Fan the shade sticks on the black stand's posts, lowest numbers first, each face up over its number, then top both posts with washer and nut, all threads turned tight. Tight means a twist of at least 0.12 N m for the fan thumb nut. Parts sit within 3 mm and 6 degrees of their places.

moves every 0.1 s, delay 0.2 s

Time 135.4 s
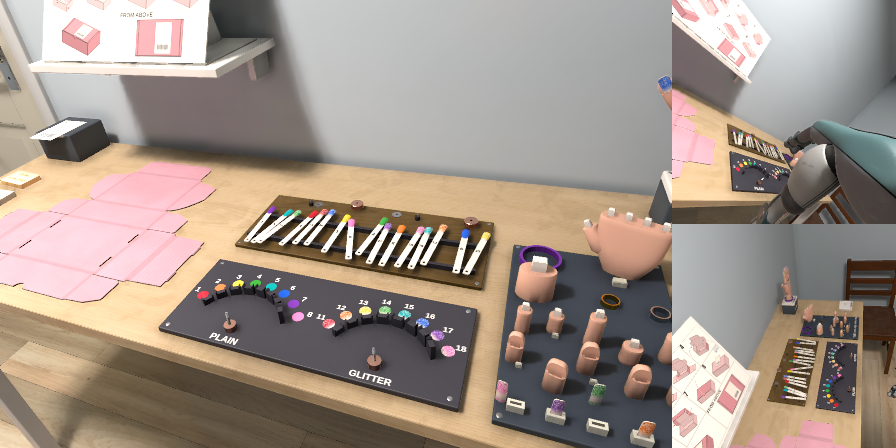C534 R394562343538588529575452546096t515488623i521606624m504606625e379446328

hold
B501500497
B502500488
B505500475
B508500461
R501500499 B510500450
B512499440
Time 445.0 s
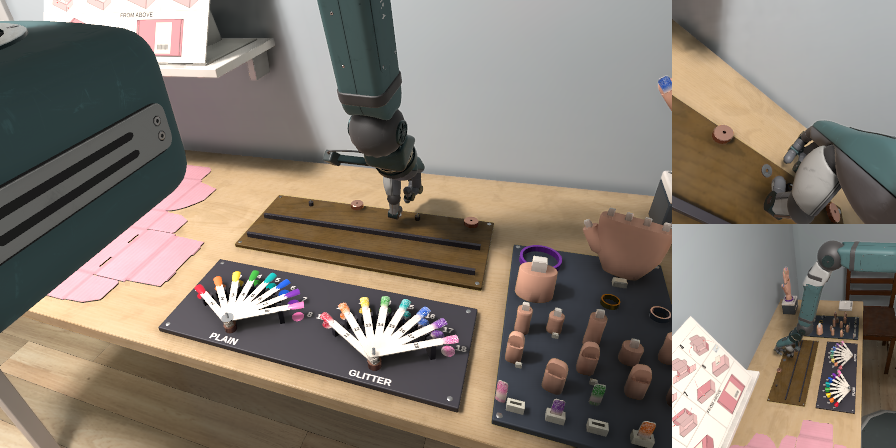C534 R524612425501600502552498585013t518527607i517567608m506543574e496478371

R496505503500499500500
R492509505500498500500
R493512504
R496511502
R499507500
hold
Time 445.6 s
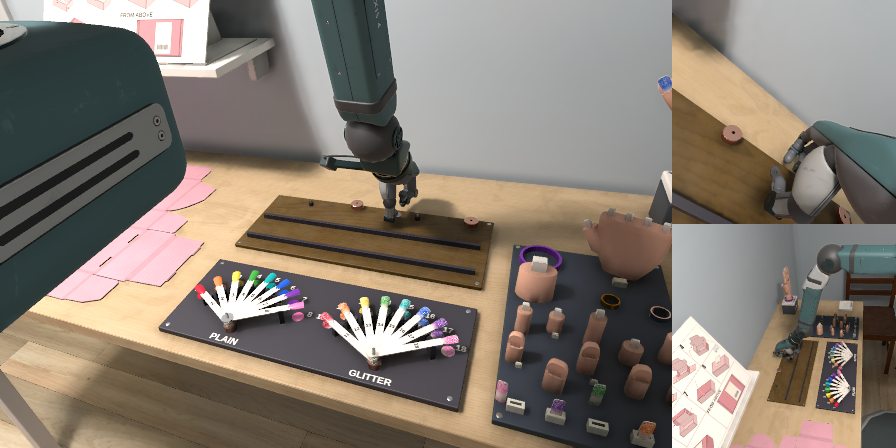C534 R522616426501600502550498586013t518527607i517567608m506543574e495482372

hold
hold
Rt500505500i501495500
hold
Ri501495500
Ri500495500
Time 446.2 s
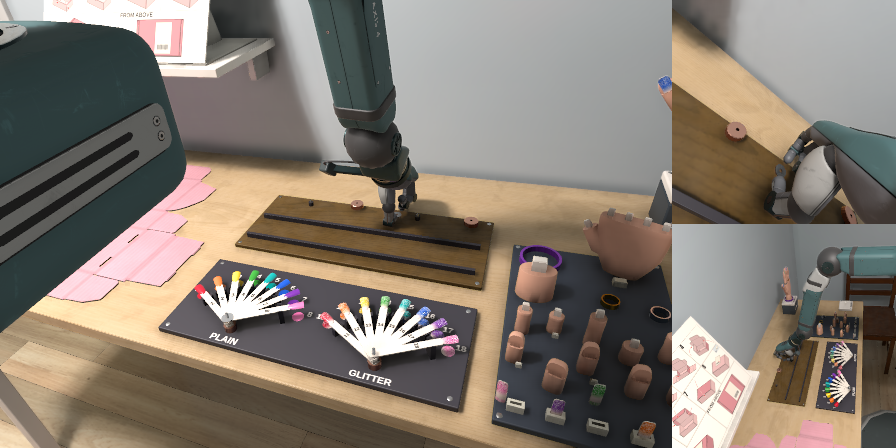C534 R522617426501600502550498586008t518531606i518563608m506543574e495482372

Ri500495500
Rt500498500i500495500
Rt500496500i500498500
Rt500501499i500499499m500500499
Rt500504499i500498499m500500497
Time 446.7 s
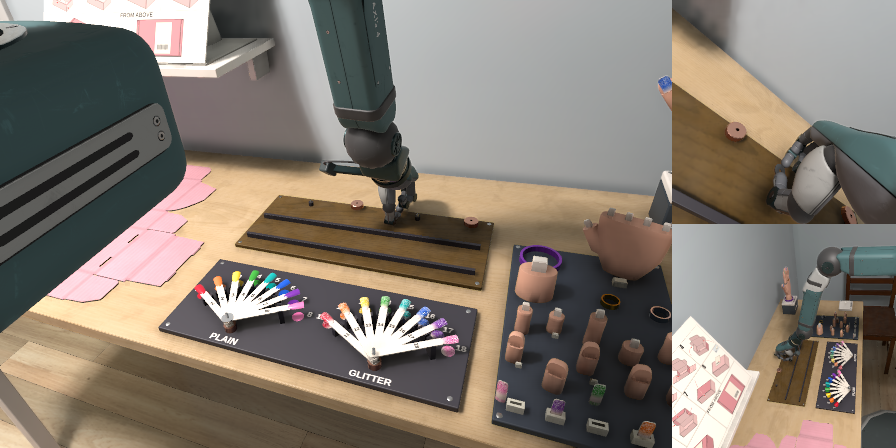C534 R522617426501600502550498586004t518531606i518558608m506543574e495482372

hold
Rm500500497
Rm500500497
Rm500500497
Rm500500497
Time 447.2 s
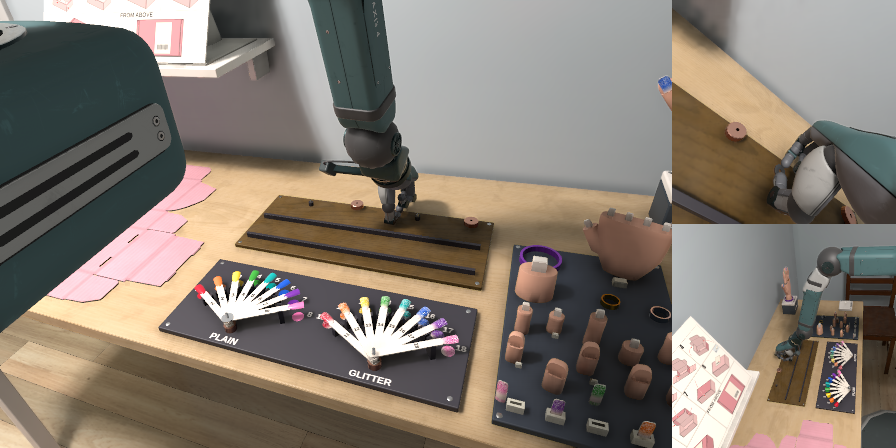C534 R522617426501600502550498586004t518533607i518558608m506543570e495482372

hold
hold
R500489500
R499476498
R498468488
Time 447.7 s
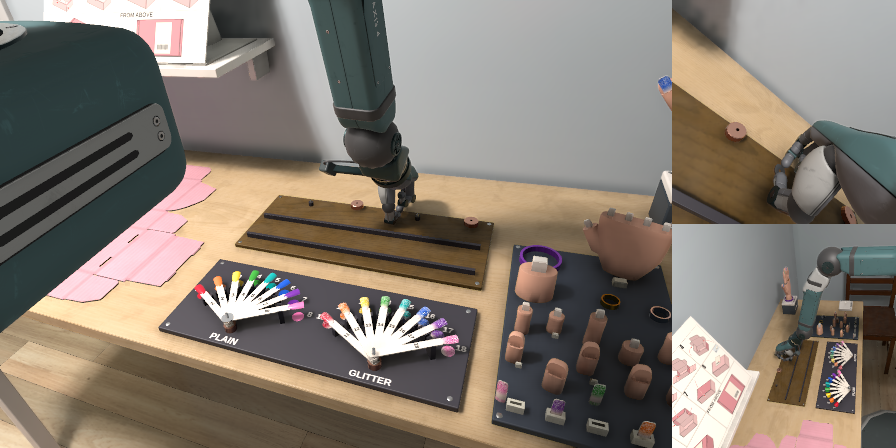C534 R521616426501600502550498586003t518533607i518559608m506543567e495481372

R495469474500502500500t500500499
R493480460500503500500
R491492450500504500500
R490500446500505500500t500501499m500500501
R491501445499505500500i501497498
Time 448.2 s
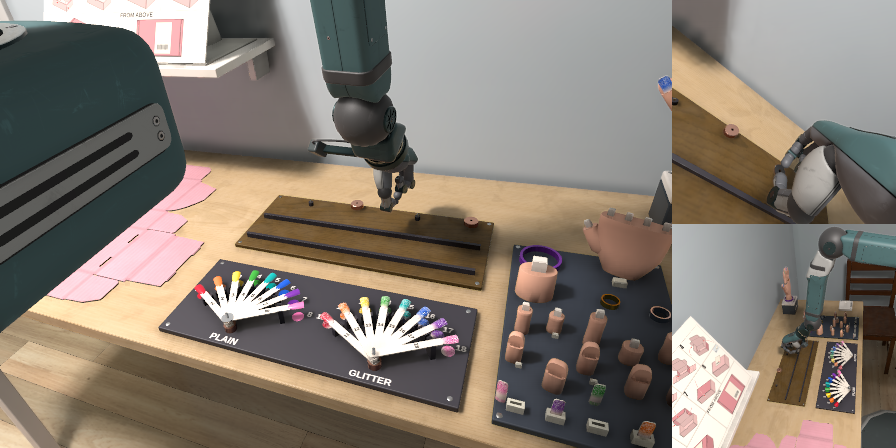C534 R518604408502600503554497584004t518532606i518558608m506543567e497465369

R491501445499505500500t500503499i501496498m500501500
R491500445499506500500
R491501445500507500500m500501499
R491501445500508500500m500500499
R491501445500508500500
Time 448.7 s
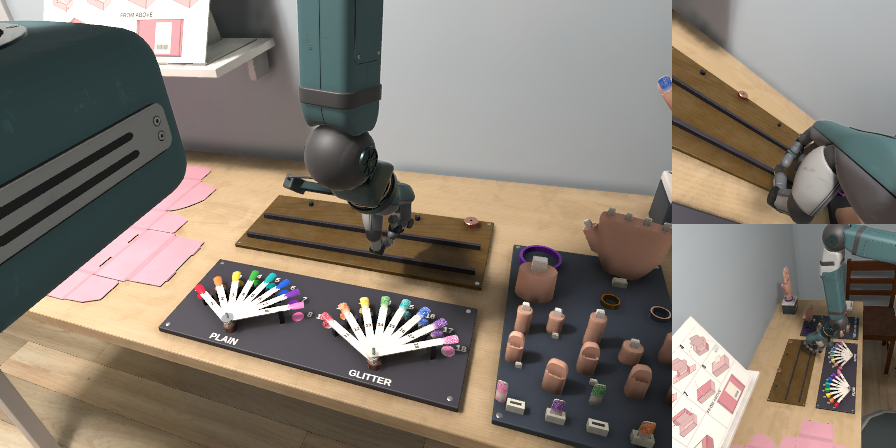C534 R513604380502600503563497578004t518532607i519558608m506544567e503464364

R491500445499509500500
R491500445499510500500
R491500447500511500500
R492502452500511500500
R494503459499510500500
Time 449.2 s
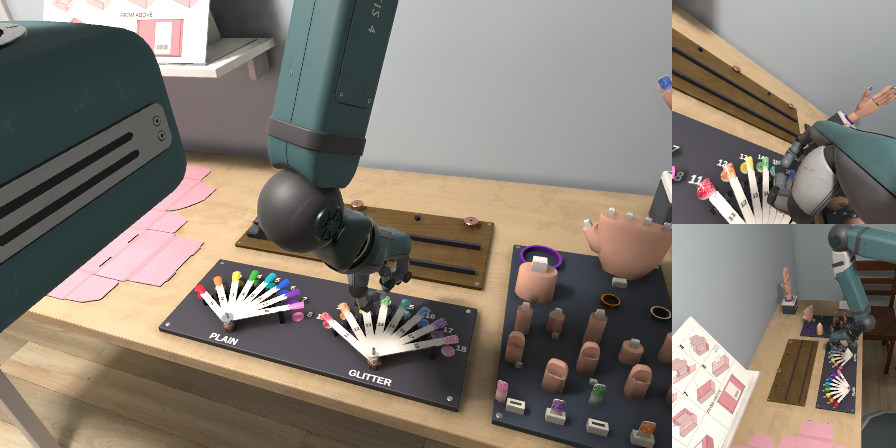C534 R508604355502600502574497567004t518532607i519558608m506544566e514471355

R496507471499507500500i500497498
R498510483499504500500t500502498m500500501
R499508492500502500500
R500503497500501500500
Rm500500501
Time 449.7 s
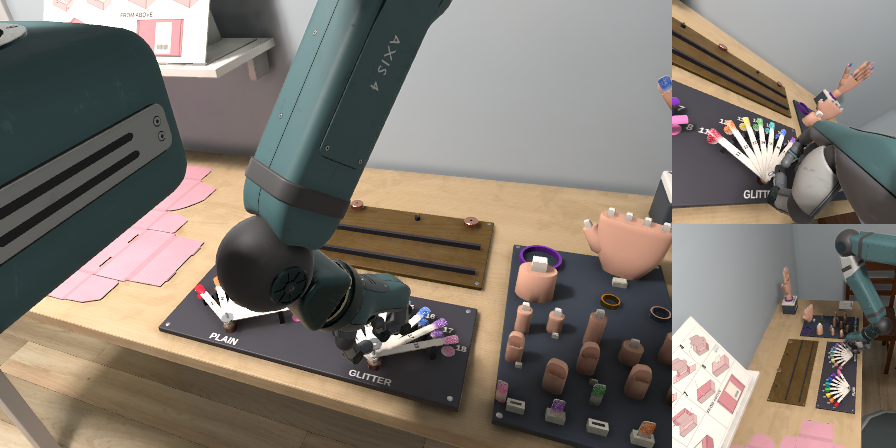C534 R506607342502600502581497558004t518533607i518559608m506544567e521480348

hold
R500500501
R499501503500499500500
R498502504500498500500
R499502503
R500502501
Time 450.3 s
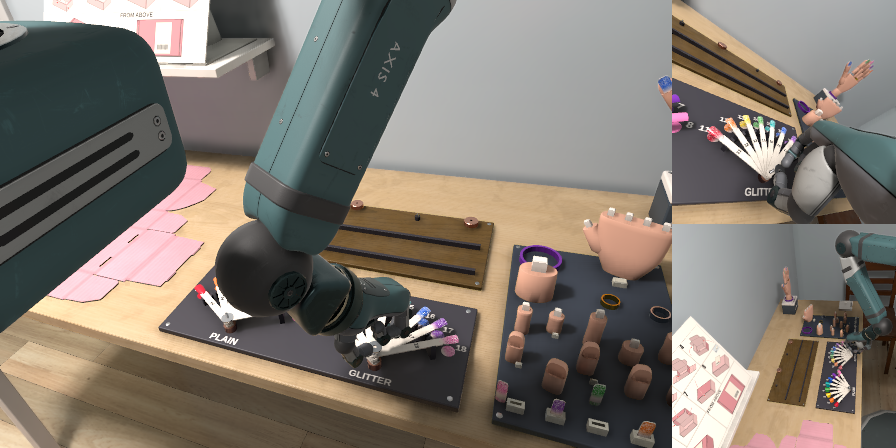C534 R506607342502600502581497559004t518533607i518559608m506544568e521480349

R500502500
R500503500
R500503500
hold
R500502500
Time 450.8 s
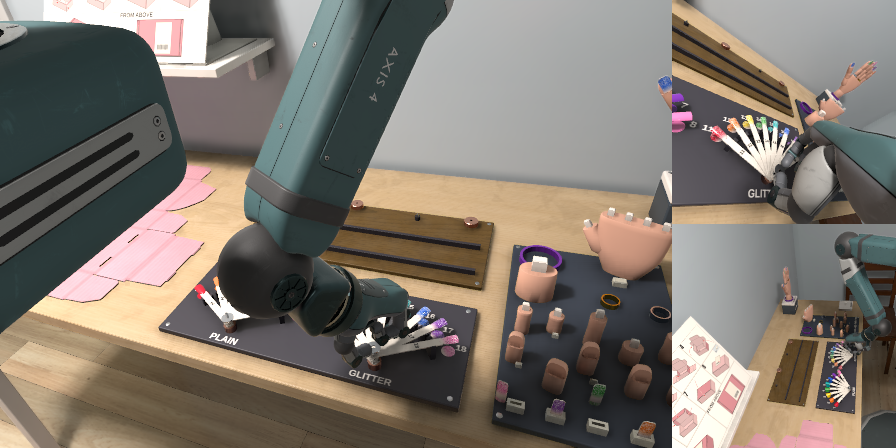C534 R506609343502600502580497559004t518533607i518559608m506544568e520481349

R500502500
hold
hold
hold
R500503500
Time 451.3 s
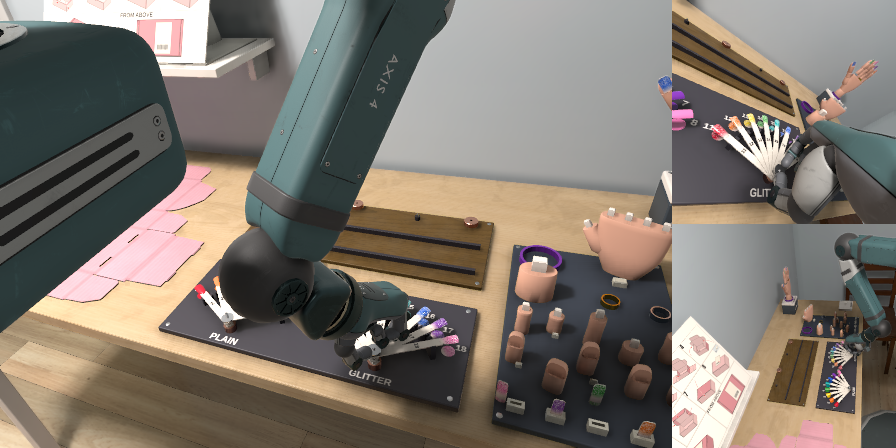C534 R505609343502600502580497559004t518533607i518559608m506544568e520482349

R500506500
R500505500
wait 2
Rt500501499i501497499
Rt500501500i500499500
Rt500499500i500501500
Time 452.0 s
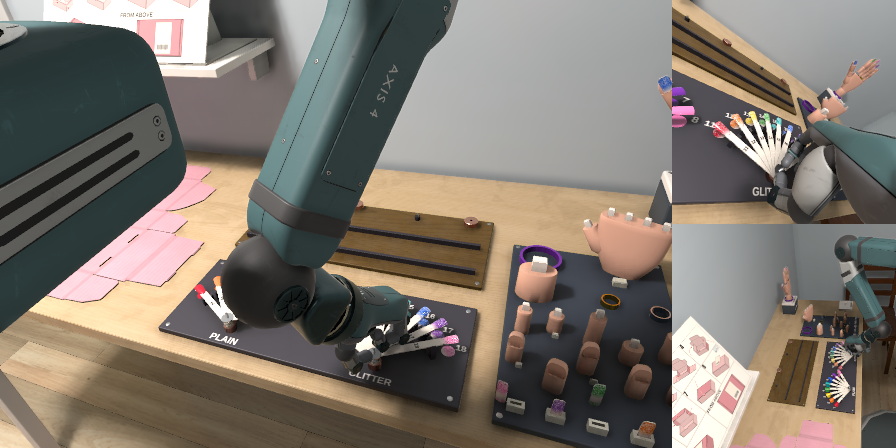C534 R505611343502600502580497559004t518533607i518559608m506544568e520484349

Rt500496501i499503499
Rt500494502i499506500
Rt500495500i499507500m500500502
Rt500498499m500500504
Rm500500505
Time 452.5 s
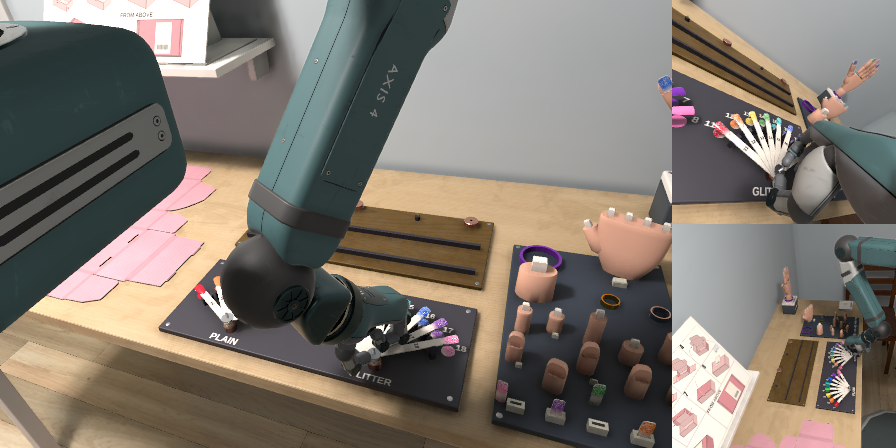C534 R505611343502600502580497559012t517528608i518564608m506544568e520484349

hold
Rm500500503
hold
hold
hold
hold
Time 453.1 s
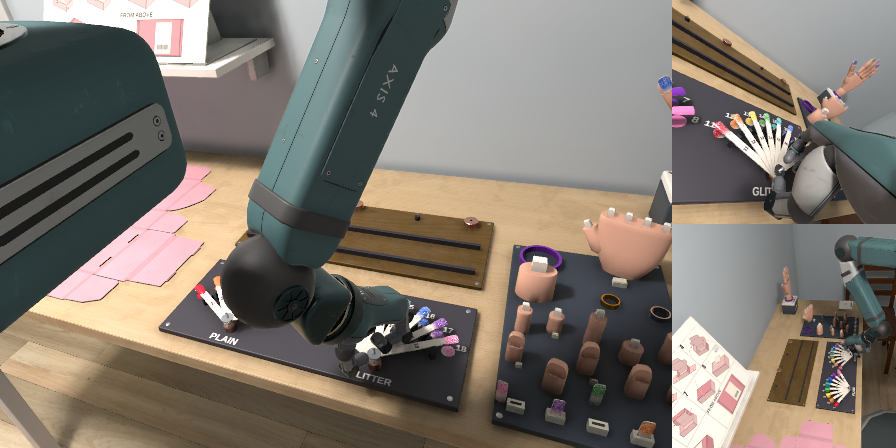C534 R505611343502600502580497559013t518527607i517567608m506544574e520484349

R500489502t499495500i499505499
R500480506500498500500
R500480522500493500500
R500486538500489500500
R501493549500487500500
R501498552499487500500
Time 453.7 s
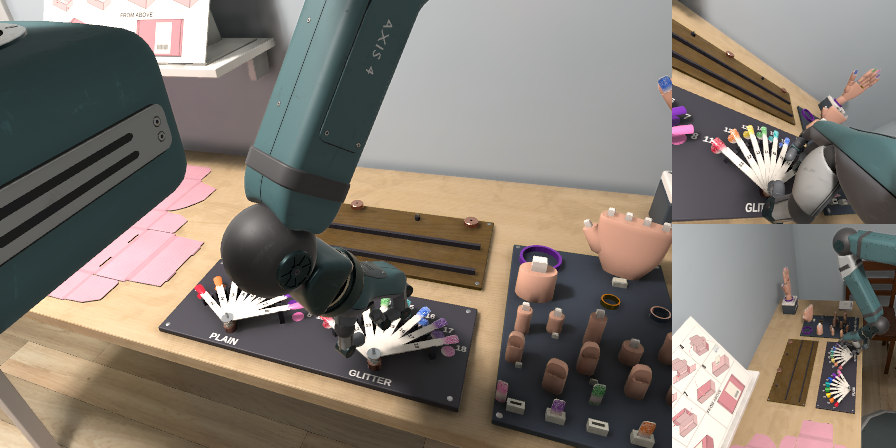C534 R506604351502600502575497566020t517523607i517572607m506544574e515473355

R500499552499488501500
R499499553500489501500
R499500553500490501500
R500500553500491500500
R500499552500492500500
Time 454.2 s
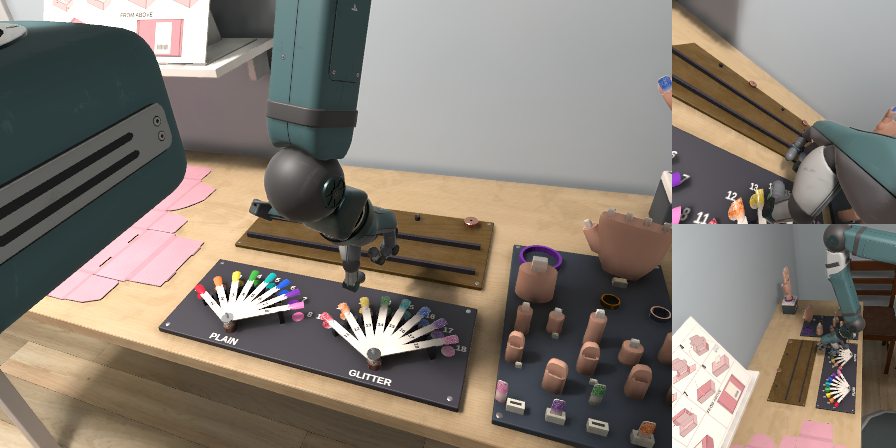C534 R506604378501600501560499580020t517522607i517572607m506544574e502465365

R499499552500493500500
R499500552500493500500
R500500553500494500500
R500500553500495500500
R500499552500495500500
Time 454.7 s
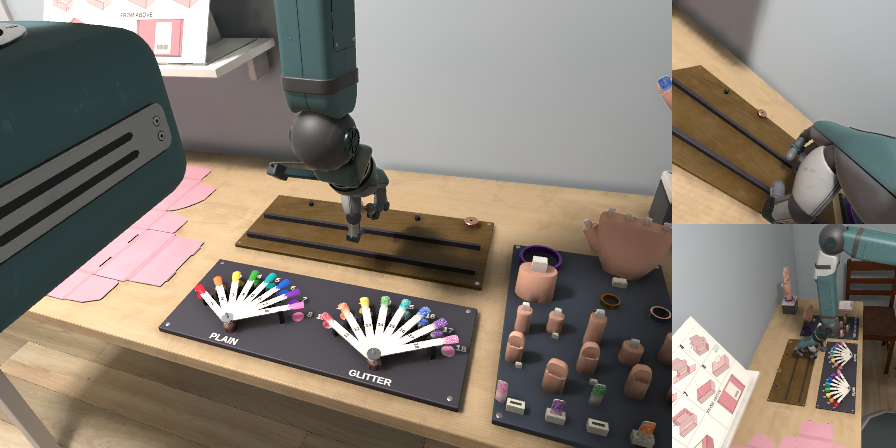C534 R507604405501600500548499588020t517522607i517572607m506544574e492463371

R499500551500495500500
R500502549500496500500
R500509539500497500500
R500516527500498500500
R499519514
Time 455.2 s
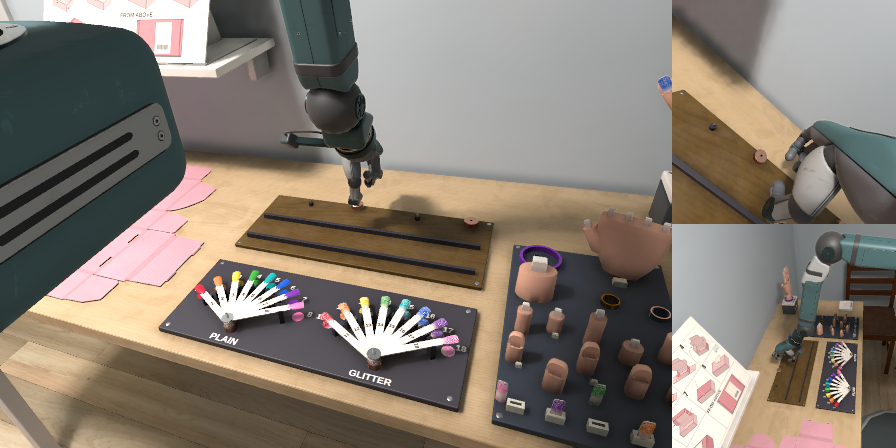C534 R507605430500600500541500591020t517522607i517572607m506544574e487469375

R499517505
R500511500
R500504500
R500500500
hold
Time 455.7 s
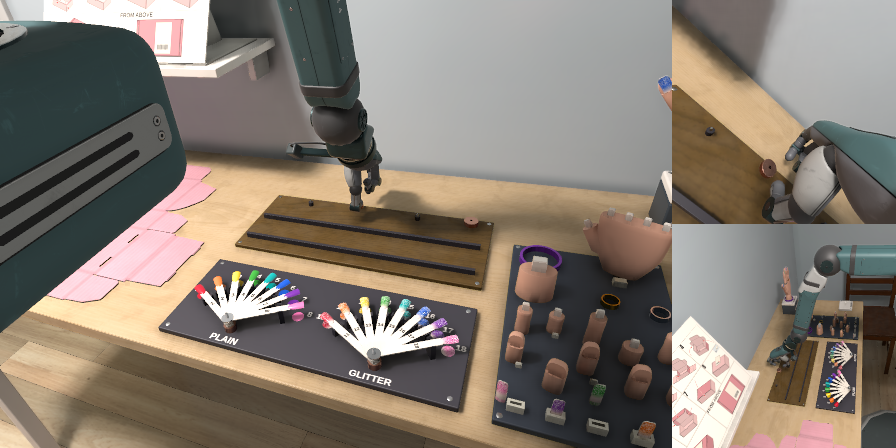C534 R507612433500600500540501592020t517522607i517572607m506544574e486477376

R499500500
R495504502500499500500
R491508503500498500500
R492512503
R496512501
R499508500
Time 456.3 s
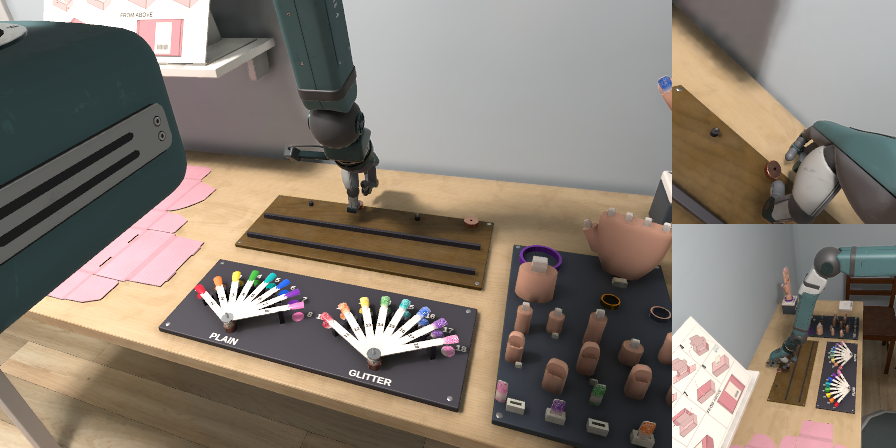C534 R504614434500600500539500592020t517522607i517572607m506544574e485480377

hold
hold
hold
Rt501505500i501495501
hold
Ri501495500
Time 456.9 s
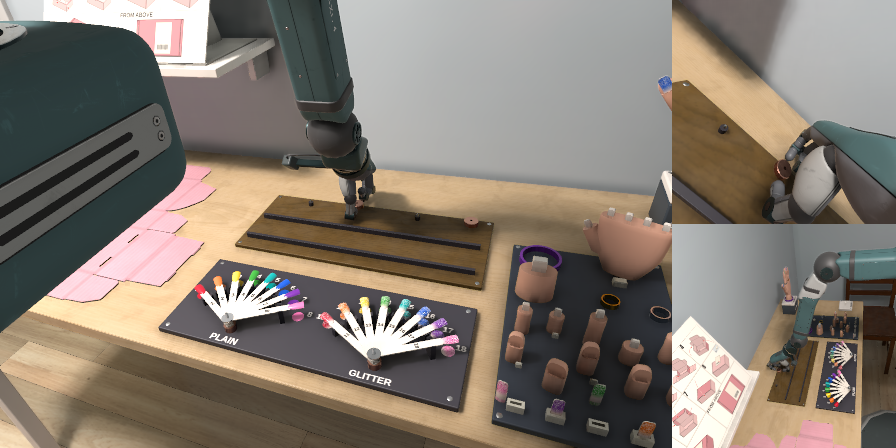C534 R504617434500600500539500592020t517523607i517572607m506544574e484482377

Ri500495500
Rt500501500i500495500
Rt499497500i500495500
Rt499498499i500499499
Rt500502499i500498499m500500499
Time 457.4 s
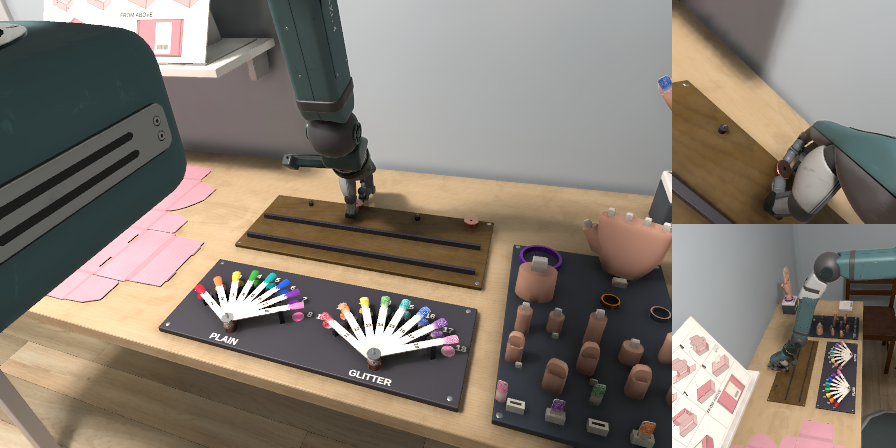C534 R504617434500600500539500592012t517527607i518563608m506544574e484482377

Ri500499499m500500497
Ri500498499
Ri500497499m500500497
Rm500500497
Rm500500497
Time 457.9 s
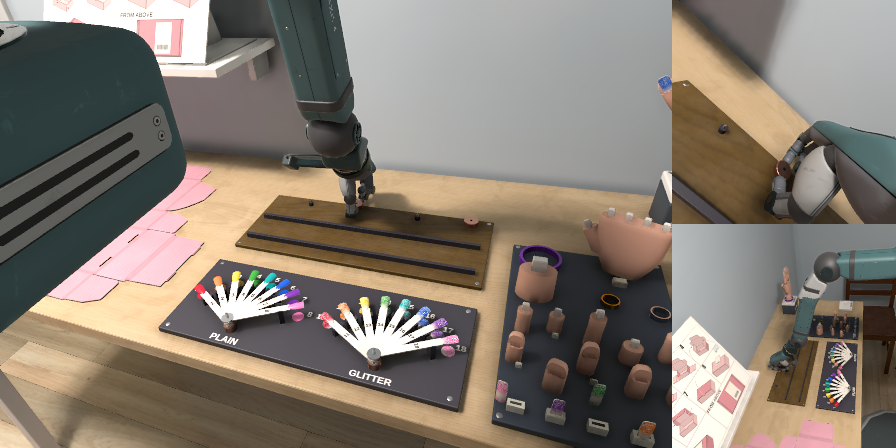C534 R504617434500600500539500592011t517528606i518563608m507544571e484482377

Rt500502499m500500497
Ri501497499
hold
Rm500500499
Ri500496498
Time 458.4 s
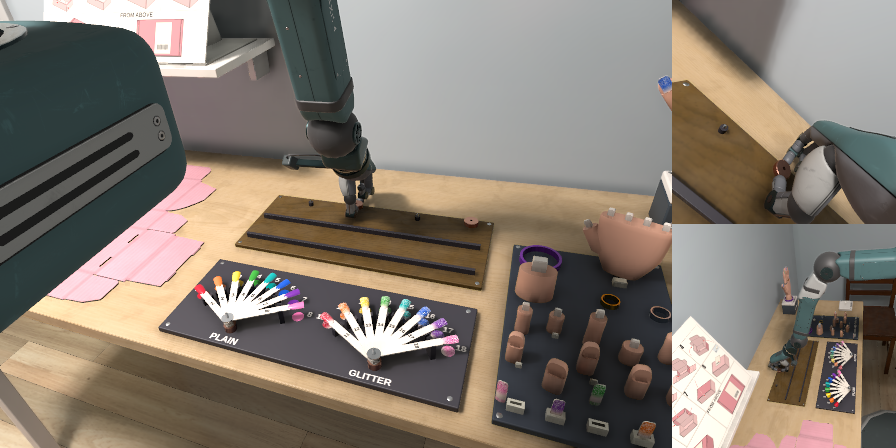C534 R504617434500600500539500592010t518529606i518563608m507544568e484482377

hold
R500494500
R500482500
R496472494
R490468484500499500500
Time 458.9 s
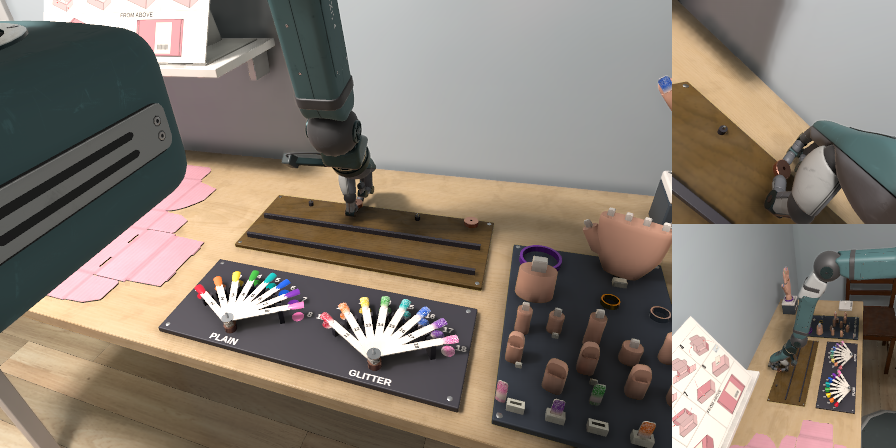C534 R504614434500600500539500592010t518529606i518562608m507544567e484479377

R482475471500498500500m500500499
R475487461500498500500
R471497455500498500500t500502499i501495498m500501498
R471501453500497500500t500503499m500501498
R471501453499497500500i501494498m500501498
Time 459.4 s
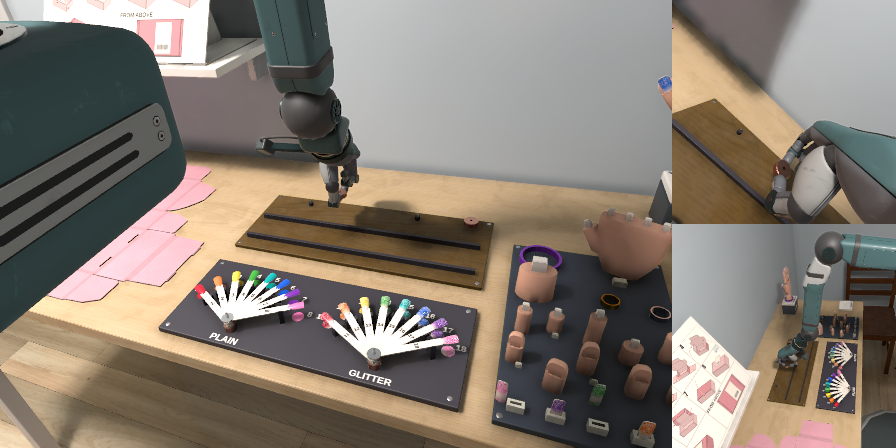C534 R494604419500600501536499593010t518529606i518562608m507544566e482464376

R470501454499497500500m500500498
R470501454500497500500
R470501454500497500500
R470500454499496500500
R470500454499496500500
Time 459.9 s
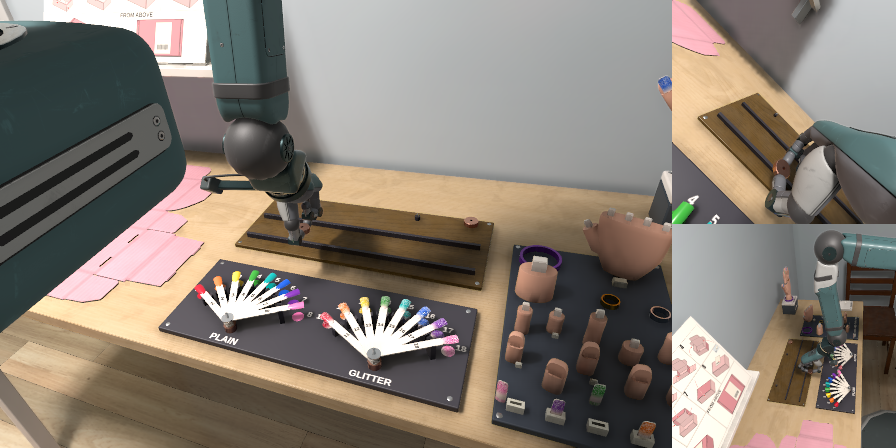C534 R478604392500600501530499595009t518529607i518562608m507545563e478464378

R470501454500495500500
R471501454500495500500
R473501458499494500500
R476502463499494500500
R481505472500495500500
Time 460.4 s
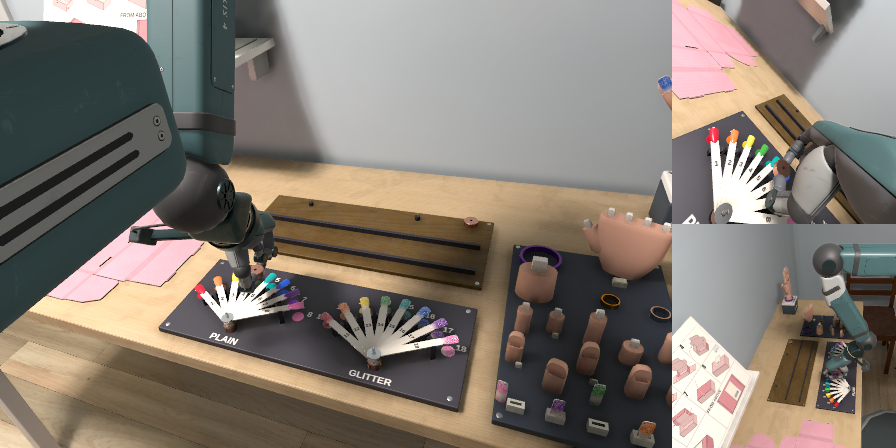C534 R464604371500600500522500598009t518529607i518562608m507545563e471472381

R487509482500497501500
R494509491
R498505496
hold
hold
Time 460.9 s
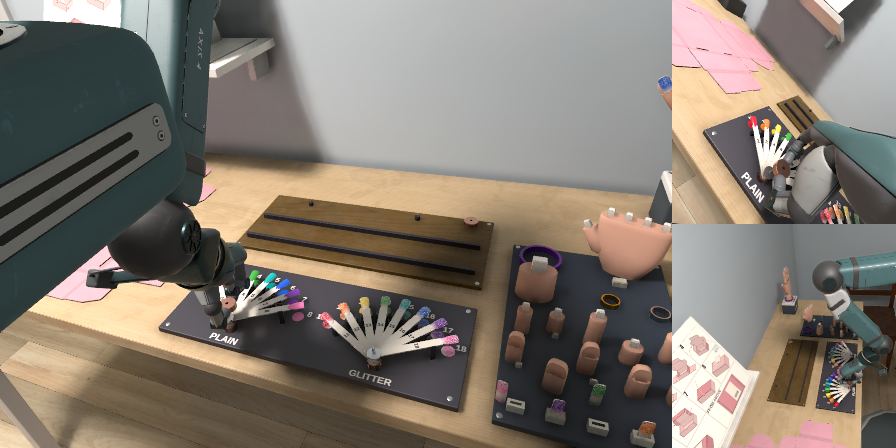C534 R459607362500600500517500599009t518529607i518562608m507545563e466481383

hold
R497501501500498500500
R496501501
R497502501500498500500
R499502501
R500502500t498503498
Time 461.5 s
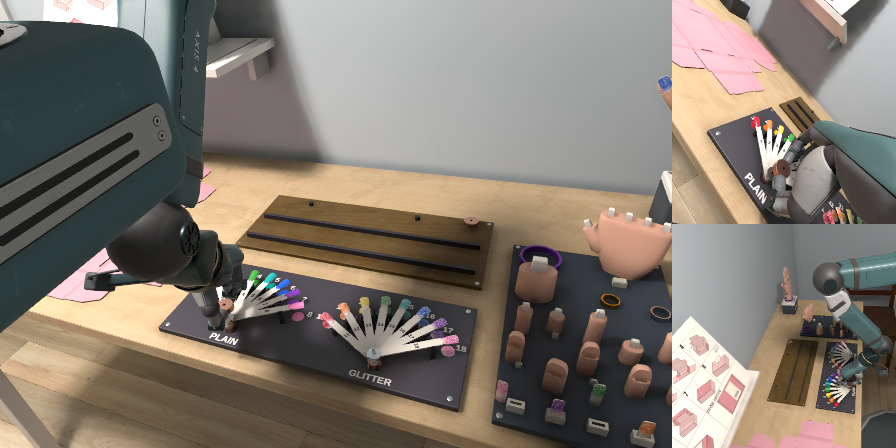C534 R457608363500600500515500599009t518529607i518562608m507545563e464482383

R500502500
R500502500
R500502500
R500502499
R500502500
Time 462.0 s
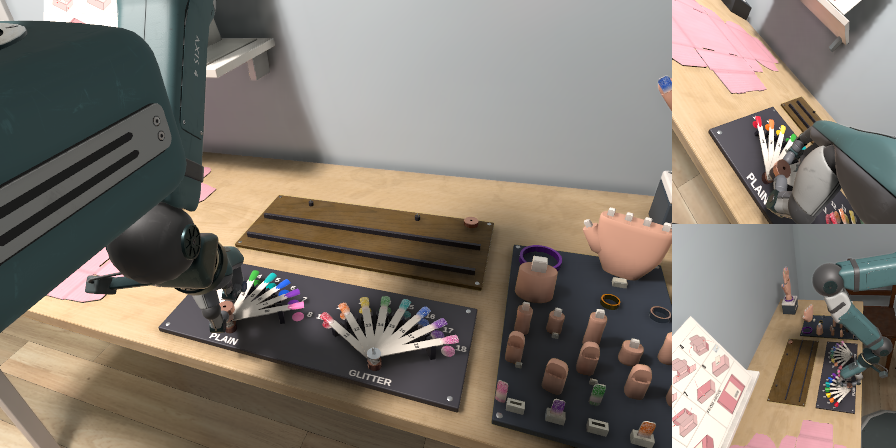C534 R457609363500600500514500599009t516530606i518563608m507545563e464483383

hold
hold
hold
R500502500
R500503500
hold
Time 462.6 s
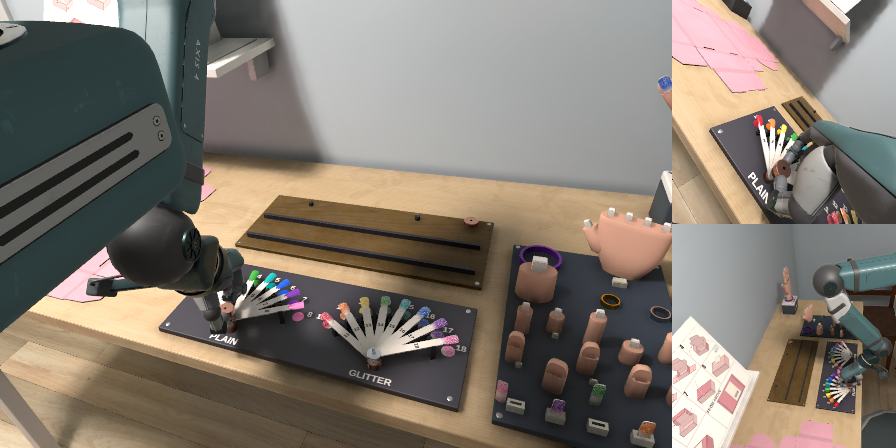C534 R457609363500600500514500599009t516530606i518562608m507545563e464483383

R500501500
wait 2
Rt501501499i501496498
Ri500498500
Rt500499500i500501500
Rt499497500i499503500
Rt499494501i500505499
Rt500493500i499507499m500499505
Rt501496500m500498507
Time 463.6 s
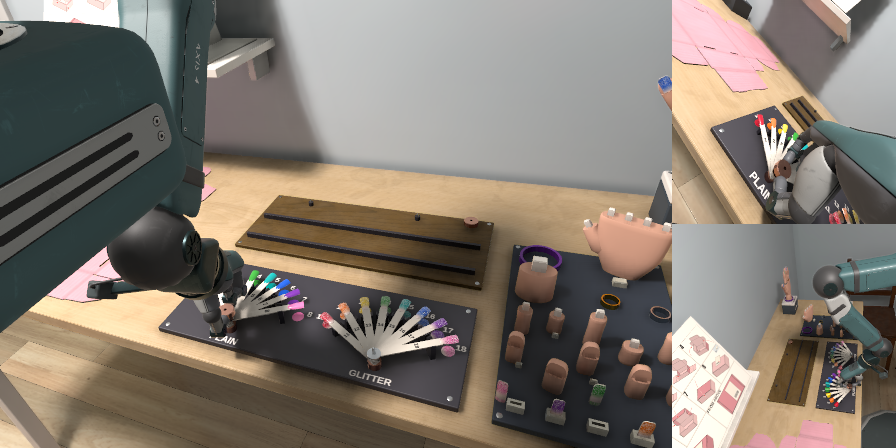C534 R457610363500600500514500599014t516527606i517566608m507545563e464484383

Ri499502500m500498508
Rt501501500m500500506
Ri500499500m500501504
hold
hold
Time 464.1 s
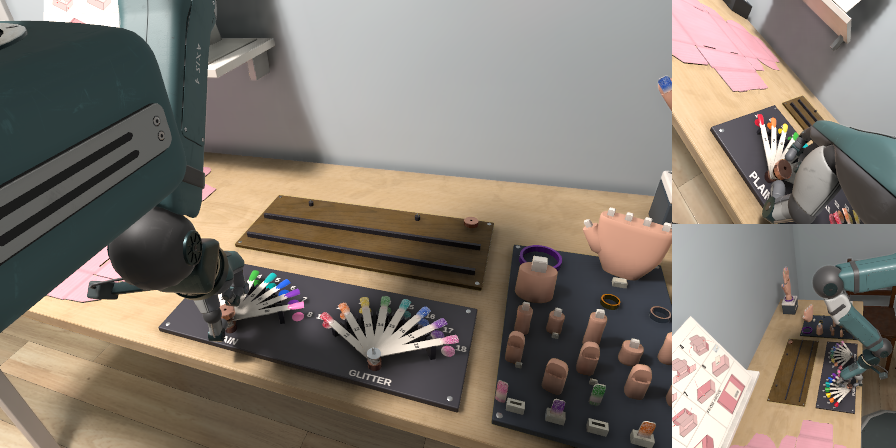C534 R457610363500600500514500599019t517523607i517570607m507543573e464484383

R500493496497500500500m500500501
R499487493494500501500
R499491491492500501500
R499498490492500501500
R504501490494503501500
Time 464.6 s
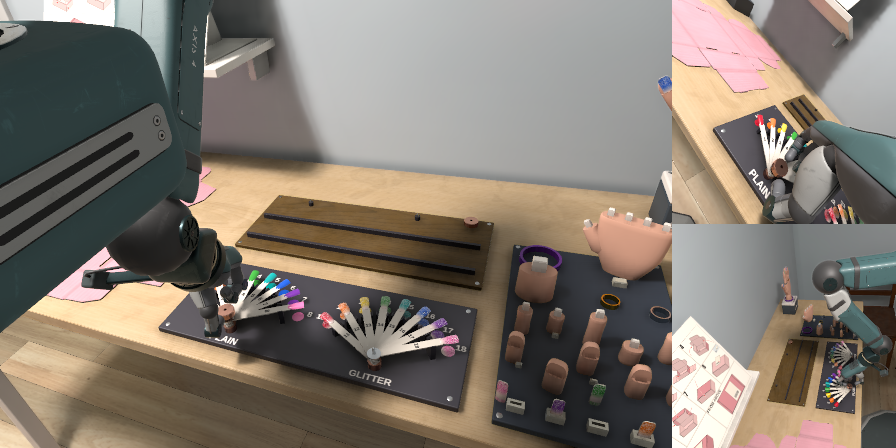C534 R457607360499600493514507599018t517524607i517570607m507544574e464478383

R508501491497505501500i500500501
R505502488499503500500
R498502486500500500500
R491502490500496500500
R487502497499494500500
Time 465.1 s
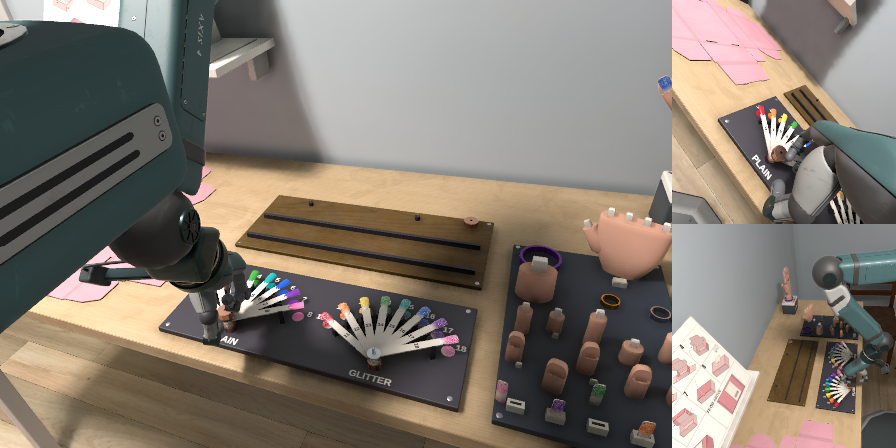C534 R458607354498599489518511598018t517524607i517570607m507544574e467479382

R489502506499494500500
R494502513500496500500
R503502514500500500500i500501502
R509501510500503500500i499503502
R513501502500506500500
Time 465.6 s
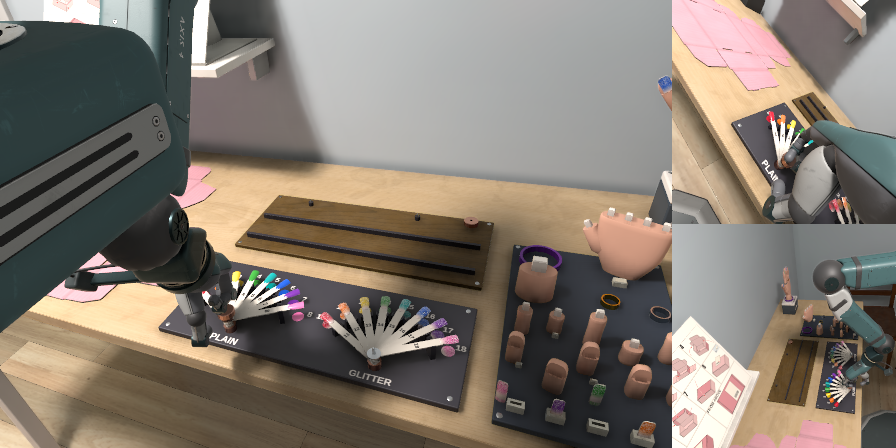C534 R455607358499599488512512599017t517524607i518567607m507544574e462477383

R512502494499506500500i499504502
R506502488
R499502486500500500500i499503502
R492502490500496500500
R488503496499494500500
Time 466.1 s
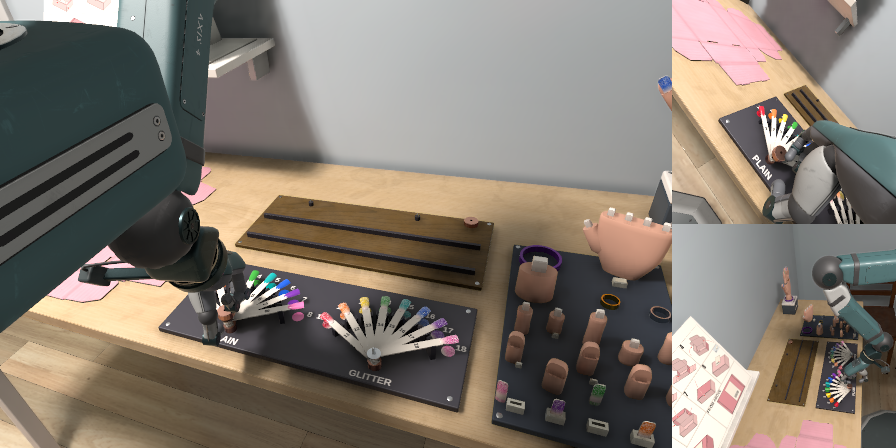C534 R458607355498599489518511598019t517524607i517572608m507544574e467479382

R489503506499494500500i500500501
R494503512
R502503513499500500500
R509502510499504500500
R513502503500506500500
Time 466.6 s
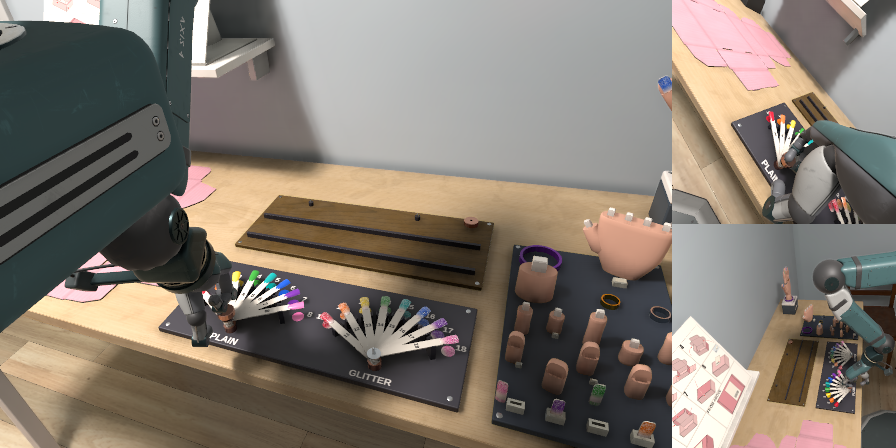C534 R455607357499599488511512599018t517524607i517569607m507544574e462477383

R512502495500506500500
R506502488
R499502486500500500500i499503501
R492502490499496500500
R488503496499494500500
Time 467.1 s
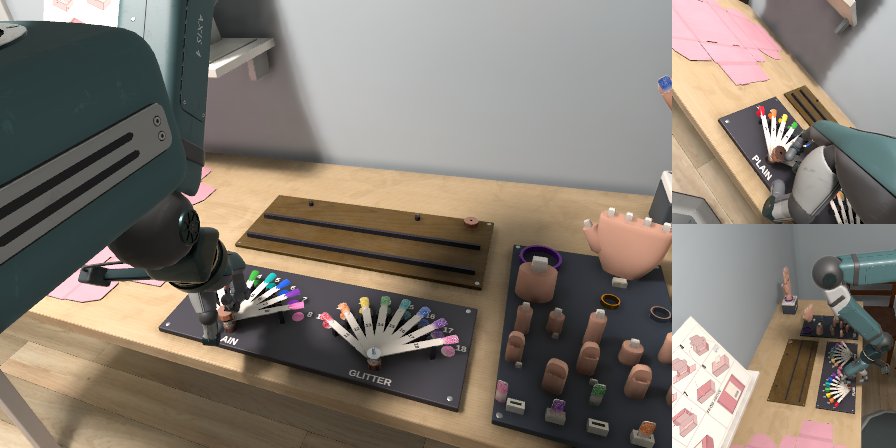C534 R458607354498599489517511598019t517524607i517572608m507544574e467479382

R489503506499494500500i499499501
R494502512
R502502513500500500500i499500501
R509502510500503500500
R512502503500506500500
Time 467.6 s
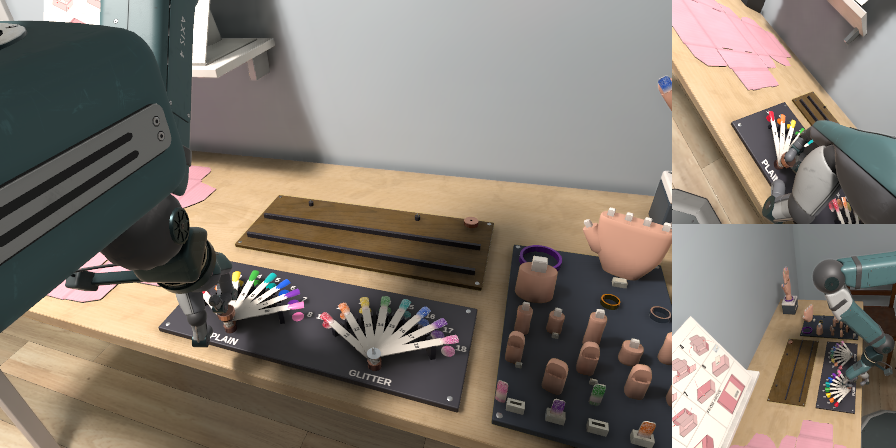C534 R455607358499599488512512599018t517524607i517569607m507544574e462478383

R512502495500506500500
R506502488i499503502
R499502486499500500500i499502502
R492502490499497500500
R488502495499494500500
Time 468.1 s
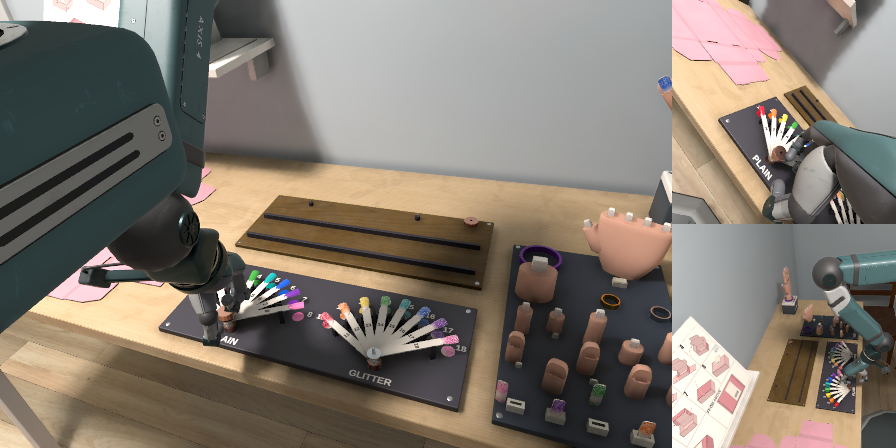C534 R458607355498599489518511598019t517524607i517572608m507544574e467479382

R491503499
Ri500499501
R499503499
hold
R499503500499499500500i500499501
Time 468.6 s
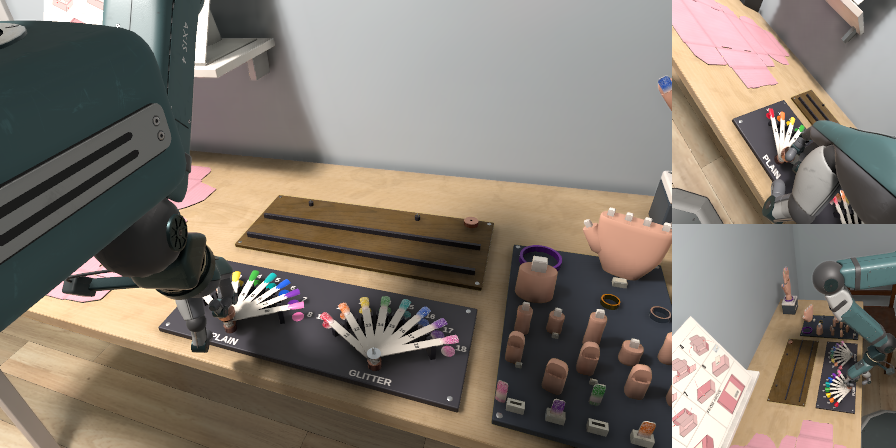C534 R455607354498599489513511599019t517524607i517571608m507544574e462480383

R498503505499498500500
R498503511i500498501
R503502513500500500500
R509502511500503500500i499502501
R513502503500506500500
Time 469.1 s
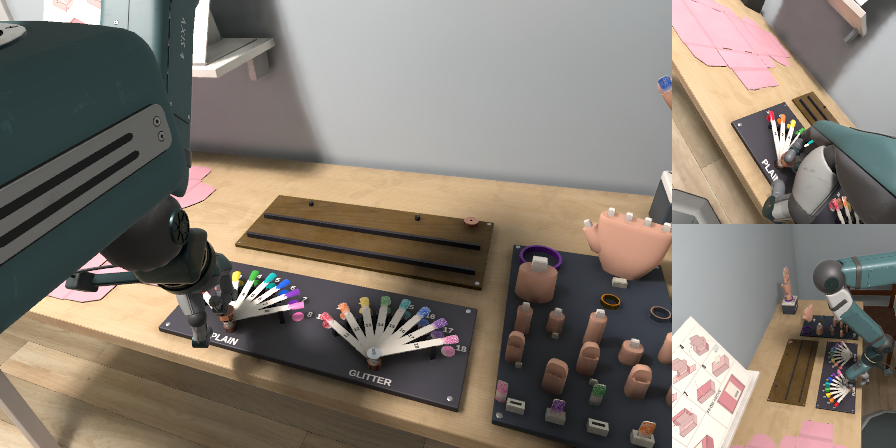C534 R455607357499599488512512599017t517524607i517567607m507544574e462478383

R512502494499506500500i499504501
R506502488i499504501
R499502486500500500500i499504501
R492502490500497500500
R488502496499494500500
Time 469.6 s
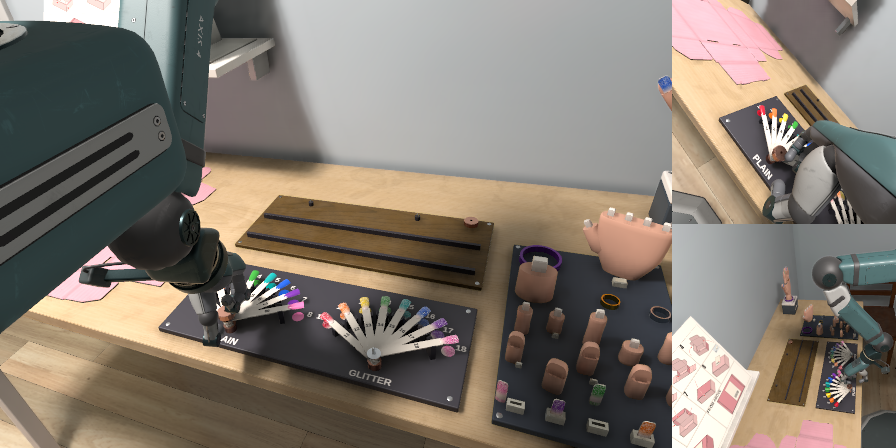C534 R458607355498599489518511598019t517524607i517571608m507544574e467479382

R489502506499494500500
R494502513
R502502514500500500500i499500502
R509502511500503500500
R512502503500505500500i499502502
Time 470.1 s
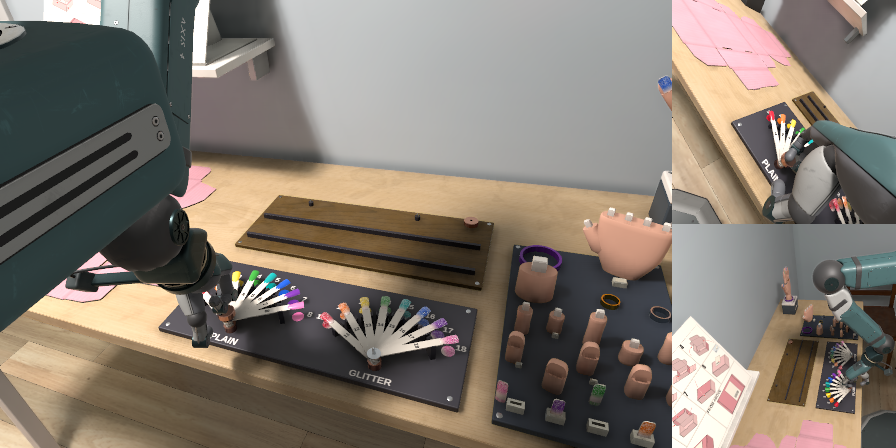C534 R455607358499599488512512599018t517524607i517569607m507544574e462478383

R512502494500506500500
R506502487
R499502486499500500500i499503501
R492502490499496500500
R488503497499494500500
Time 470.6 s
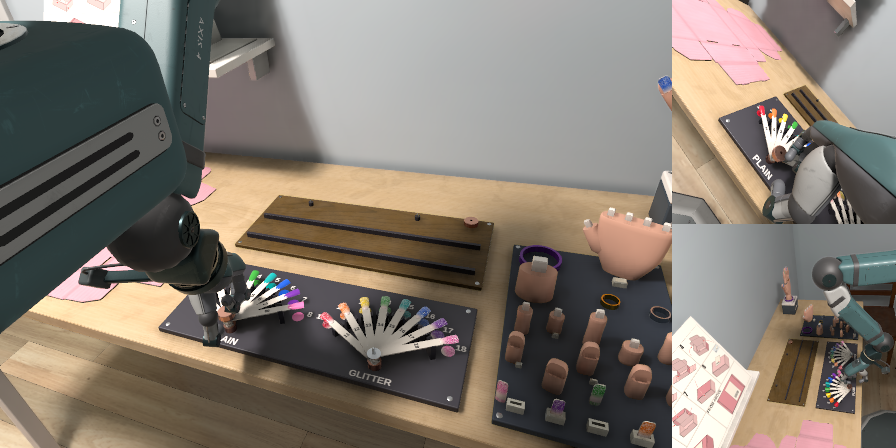C534 R458607354498599489517512598019t517524607i517572608m507544574e467479382

R489503506499495500500i500500501
R494502512499497500500i500499501
R502502513500500500500
R509502511500503500500
R513502503500506500500
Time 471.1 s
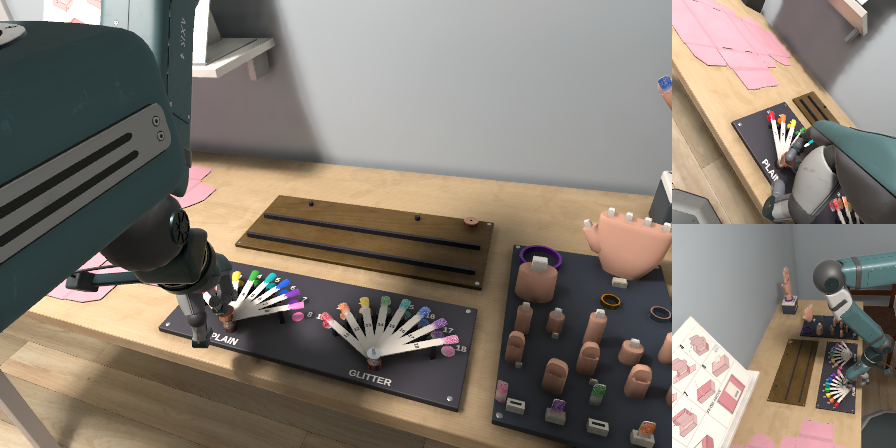C534 R455607357499599488512512599018t517524607i517569607m507544574e462478383

R512502494500506500500i499503502
R506502487i499503502
R499502486499500500500i499503502
R492502490499497500500
R488502497499494500500
